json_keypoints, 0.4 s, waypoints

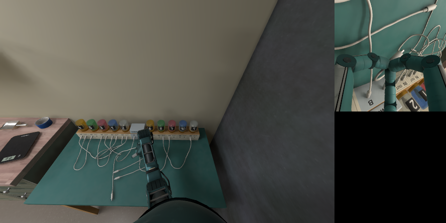R 403 334 61, -9 60 -79, -3 79 61, 0, tips 0 -9 138, 5 3 134, -9 5 138. Base. Head 17 43. Camera 109 25 801, 70 22 -68, 30 -96 0
{"arm": {"points": [412.8, 261.9, 156.0, 402.9, 326.4, 54.8, 402.3, 342.5, 67.2], "thumb": [0.0, -9.5, 137.7], "index": [4.8, 2.7, 134.1], "middle": [-8.9, 5.1, 137.8]}, "base": [0.0, 0.0, 0.000], "head": [0.300, 0.748]}

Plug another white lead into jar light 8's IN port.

{"arm": {"points": [416.7, 233.3, 155.2, 432.6, 303.9, 58.5, 441.4, 321.3, 76.3], "thumb": [0.0, 8.3, 123.5], "index": [-11.3, -6.3, 118.9], "middle": [12.0, -6.8, 116.6]}, "head": [0.298, 0.748]}
